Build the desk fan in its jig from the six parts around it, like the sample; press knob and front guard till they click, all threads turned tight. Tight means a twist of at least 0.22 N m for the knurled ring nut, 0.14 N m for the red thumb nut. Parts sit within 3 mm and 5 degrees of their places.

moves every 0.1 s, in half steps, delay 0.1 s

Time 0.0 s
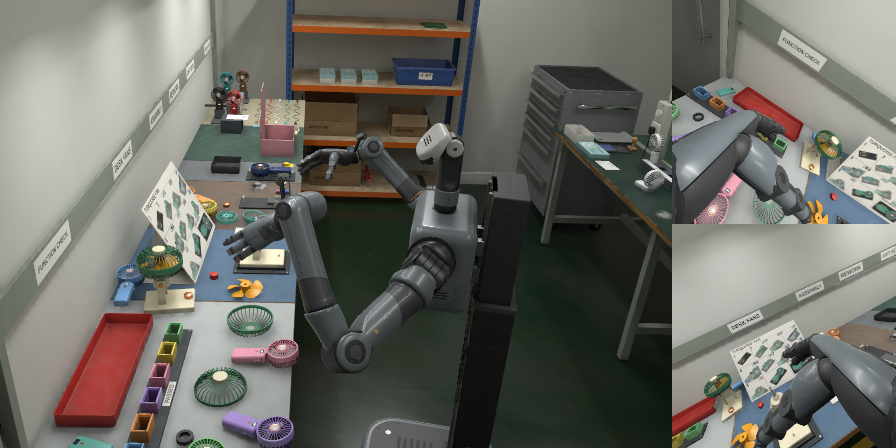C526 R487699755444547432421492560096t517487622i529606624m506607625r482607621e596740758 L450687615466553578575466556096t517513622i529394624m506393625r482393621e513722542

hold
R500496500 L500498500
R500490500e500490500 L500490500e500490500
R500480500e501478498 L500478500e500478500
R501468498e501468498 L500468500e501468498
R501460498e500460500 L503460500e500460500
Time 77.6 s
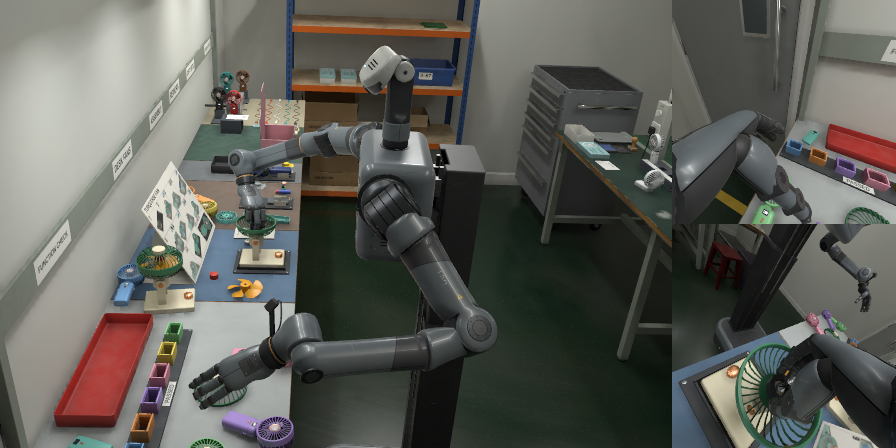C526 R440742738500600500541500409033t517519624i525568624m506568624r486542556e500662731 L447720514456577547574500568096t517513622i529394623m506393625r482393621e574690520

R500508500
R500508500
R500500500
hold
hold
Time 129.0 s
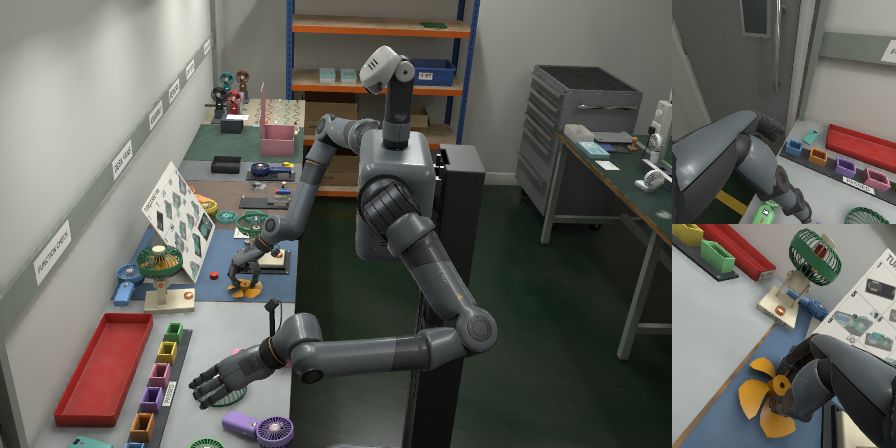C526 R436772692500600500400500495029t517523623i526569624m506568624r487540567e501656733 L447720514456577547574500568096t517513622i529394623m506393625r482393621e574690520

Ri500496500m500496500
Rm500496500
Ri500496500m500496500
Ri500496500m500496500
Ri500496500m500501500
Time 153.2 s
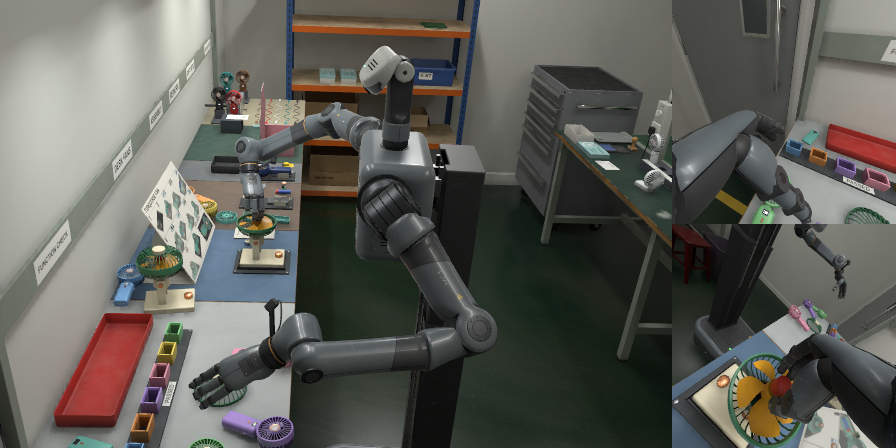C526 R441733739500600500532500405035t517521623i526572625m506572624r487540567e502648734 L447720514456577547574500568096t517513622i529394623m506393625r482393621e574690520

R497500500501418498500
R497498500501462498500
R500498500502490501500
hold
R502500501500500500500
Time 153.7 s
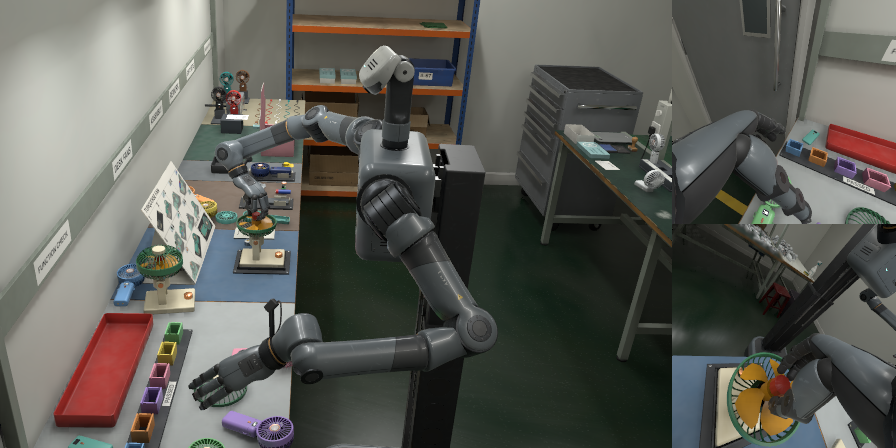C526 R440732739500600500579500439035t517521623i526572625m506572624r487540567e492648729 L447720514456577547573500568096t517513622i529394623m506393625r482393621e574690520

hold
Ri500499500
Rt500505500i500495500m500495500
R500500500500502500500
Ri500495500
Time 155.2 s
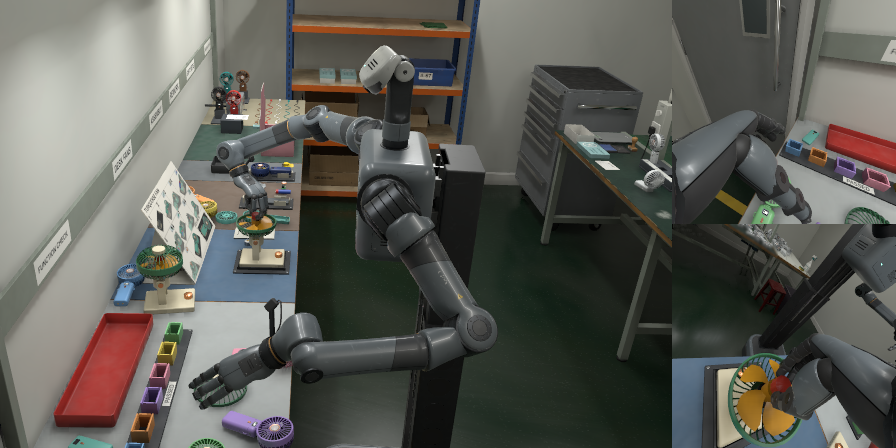C526 R440732739500600500572500430020t517528623i525564625m506565624r487540563e493649730 L447720514456577547574500568096t517513622i529394623m506393625r482393621e574690520

R501500498500612500500t501510497m500495498r500500497
R501500498499612502500t501512497i500494498
R500500500499612502500t502514496i499493498m500494497r500501497
R498500499499612502500t502515496
R498500499499612502500r500501498
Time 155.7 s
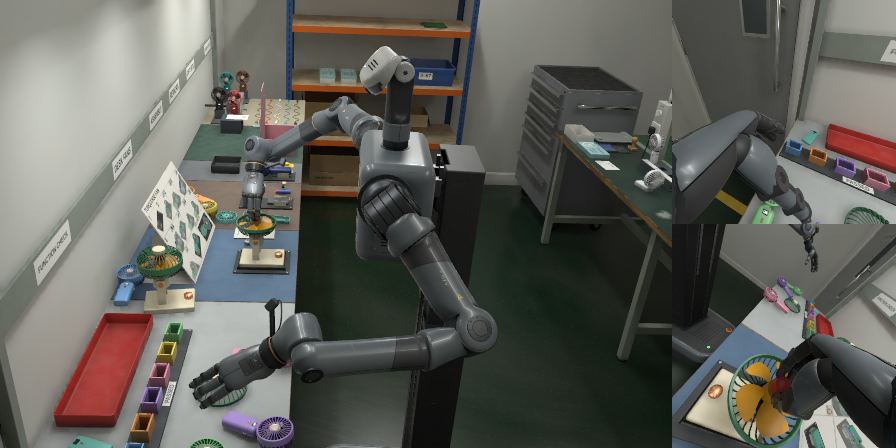C526 R440732739500600500490500400020t516528623i525564624m506565624r487540560e512642738 L447720514456577547574500568096t517513622i529394623m506393625r482393621e574690520

R498500499500612500500m500494498r500501498
R498500499500612500500
R498500499500596500500
R500500500502574501500
R499500502502560501500
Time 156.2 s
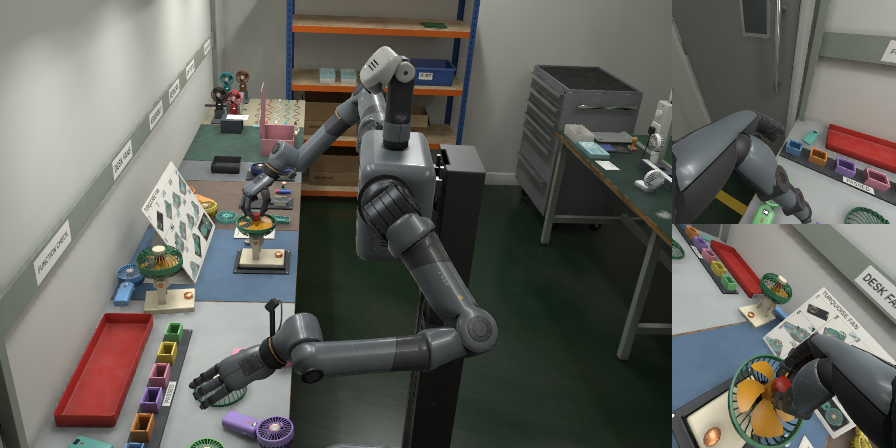C526 R440732738501600499407501464020t516528623i525564625m506565624r487542556e529629740 L447720514456577547574500568096t517513622i529394623m506393625r482393621e574690520

R497500500502554501500
R497500500500568500500
R497500500500592500500t502512497m500494498r500501500
R500502500500606497500t502510498i500494499m500495499
R497502500501610498500t502512497i499493498m500494498e465520503
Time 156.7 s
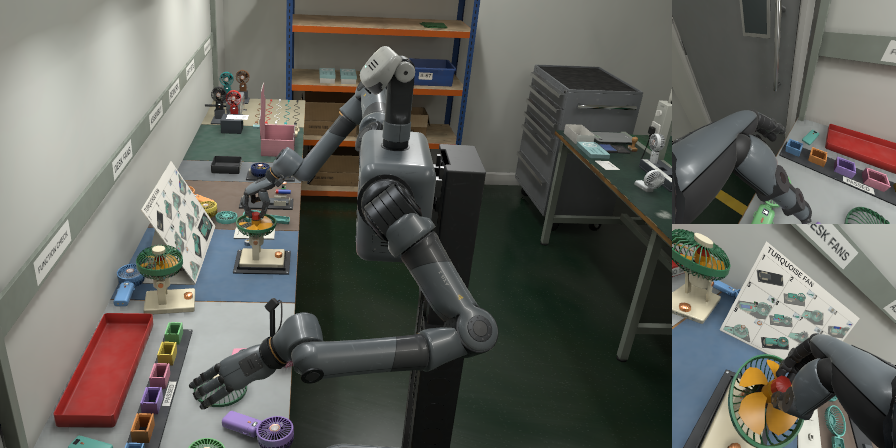C526 R440732738500600499404500530020t516528623i525564625m506565624r487542556e531625739 L447720514456577547573500568096t517513622i529394623m506393625r482393621e574690520

R498502503501610498500t503514497
R498502503501612498500t503514496i499492497m500493497
R499502502501612498500t503515496
R499502502501612498500t502515496m500494498e423540489
R499502502501612498500
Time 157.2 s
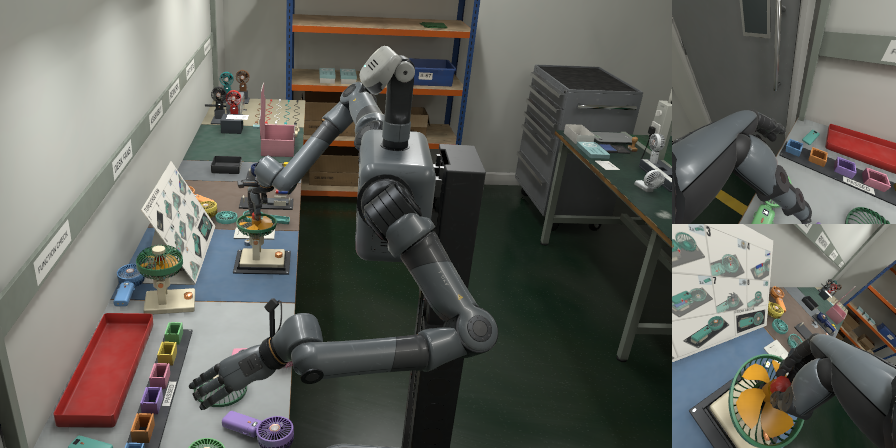C526 R440732739499600499477501597019t517528623i525564624m506564624r486543556e518633739 L447720514456577547573500568096t517513622i529394623m506393625r482393621e574690520

R497500500500610497500
R497500500500582497500
R497500500501538498500
hold
hold
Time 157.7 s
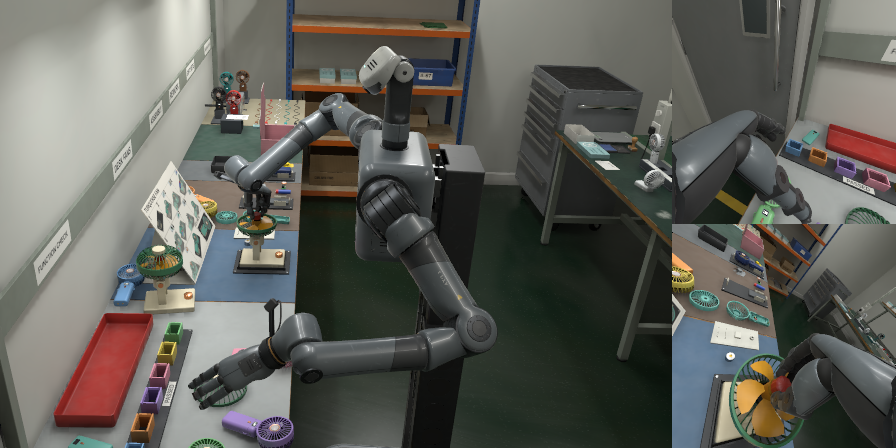C526 R440732739500600500553500585019t517528623i525564624m506564624r486543556e504641736 L447720514456577547574500568096t517513622i529394623m506393625r482393621e574690520

Rt502510498i500495499m500496499
hold
hold
R496502502
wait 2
Rt502512497m500495498
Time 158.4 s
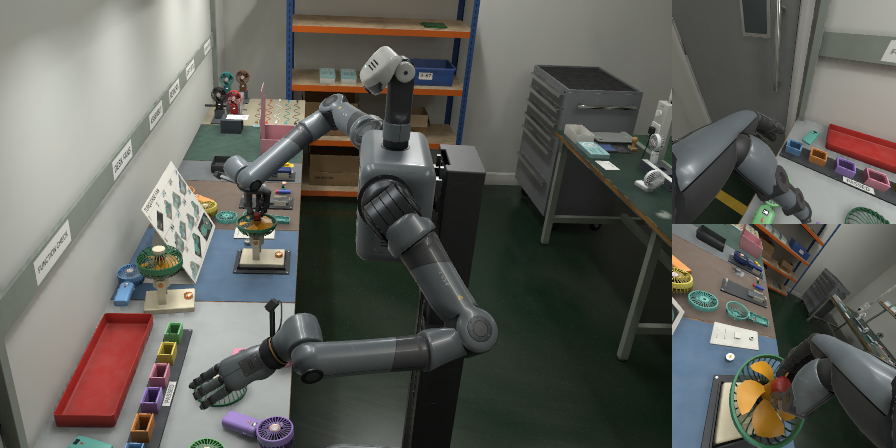C526 R440732739500600500553500585020t517528623i525564625m506565625r486543556e503641735 L447720514456576547574500568096t517513622i529394623m506393625r482393621e574690520

Rt502513496i499493498
Rt501510498i500495499
Rt500503500i500499500m500499500
Rt500499500i500501500m500501500
R499502502500498500500t500499500i500502500m500502500
R499502502500488500500t500498500i500502500m500502500
R499502502500452500500t501498500i500503500m500503500e525480509
R500500500500416500500t501494500i501507500m500506500r500499502
R502498497499400502500r500499505
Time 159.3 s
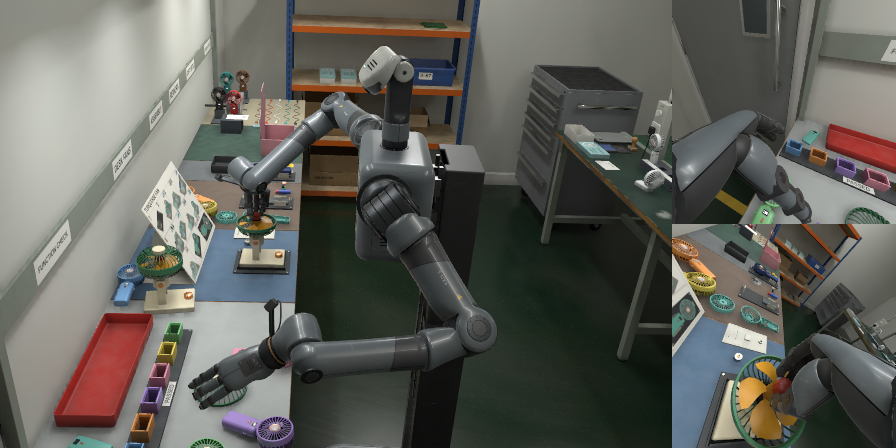C526 R439732739500600500531500595026t517525624i525567625m506568625r486543556e505639736 L447720514456577547574500568096t517513622i529394623m506393625r482393621e574690520

R504498498499398502500t500497500r500499505
R502500497500396500500r500499505
R501502498500396500500r500499505
R501500498499396502500r500499505
R501500498499396502500
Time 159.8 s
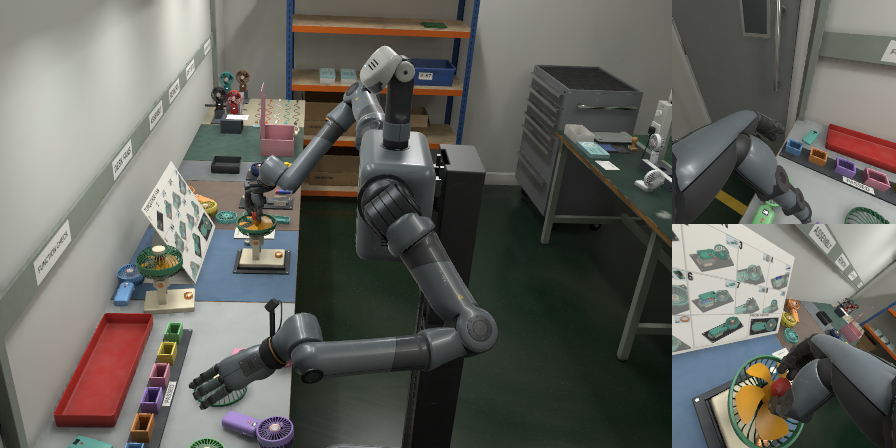C526 R439732739501600500449500586035t517521624i526573625m506573625r487541563e522631740 L447720514456577547574500568096t517513622i529394623m506393625r482393621e574690520

R503500500499396502500
R503500500499396502500
R502498501499396502500
R502498501499396502500
R500500500500396500500
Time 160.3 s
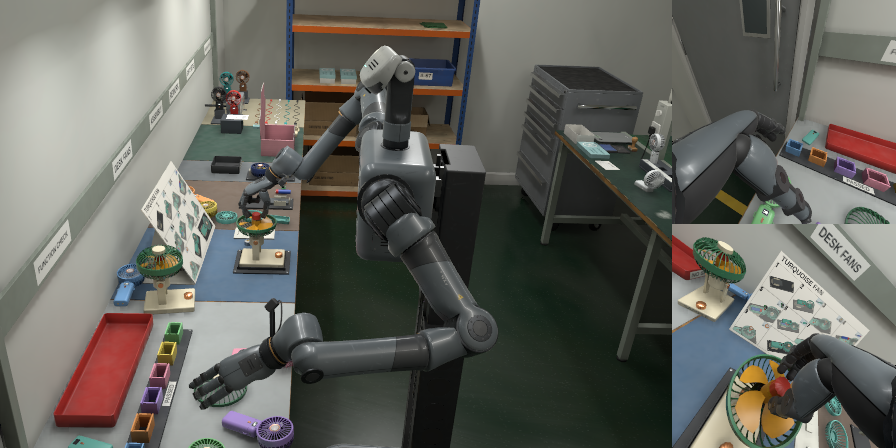C526 R440732739500600501400500507035t517521624i526573625m506573625r487540567e531625739 L447720514456577547574500568096t517513622i529394623m506393625r482393621e574690520

R502500501500396500500
R502500501498396499500
R499498502498398499500
R499498502500398500500
R499500502500398500500
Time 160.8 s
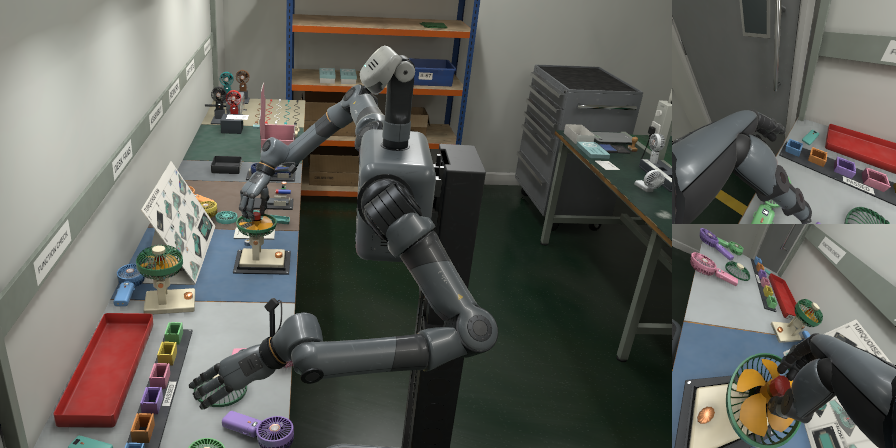C526 R440732739500600501437500422035t517521624i526573625m506573625r487540567e521634740 L447720514456577547574500568096t517513622i529394623m506393625r482393621e574690520

R499500502500396500500
R498500499500396500500e412538473
R498498499501396498500
R497496500501396498500
R497498500501398498500
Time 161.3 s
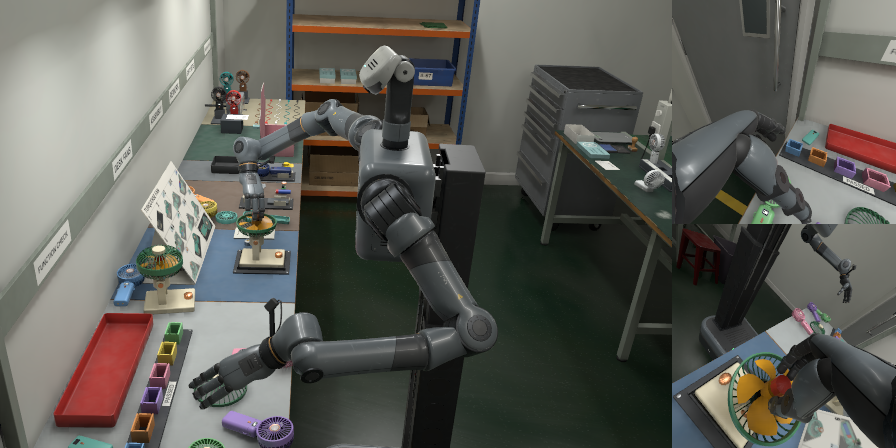C526 R440732739499600500536500407035t517521624i526573625m506573625r487540567e501645734 L447720514456577547574500568096t517513622i529394623m506393625r482393621e574690520

R497498500501408498500
R497500500501442498500
hold
hold
hold
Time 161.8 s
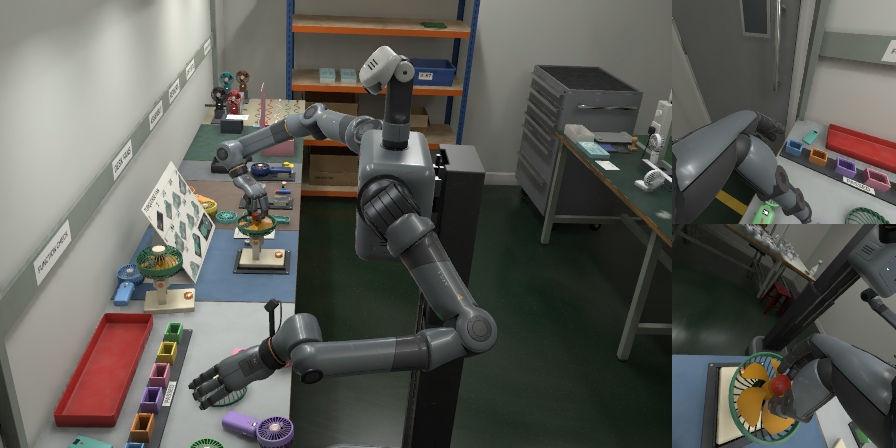C526 R440732739500600500579500439035t517521624i526573625m506573625r487540567e491647728 L447720514456577547573500568096t517513622i529394623m506393625r482393621e574690520

hold
hold
R501498498
R502498497
hold
hold
